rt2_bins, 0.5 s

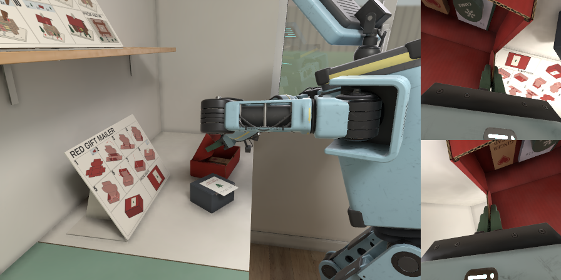R 633 -71 136, 80 22 -56, -23 97 4, 3. L 570 127 137, 77 31 -56, -40 91 -4, 4. Base. Camera -56 930 535, 58 -74 -34, -79 -62 2

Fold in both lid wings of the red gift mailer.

0 116 125 106 150 67 125 246 116 124 106 150 67 124 255 128 128 128
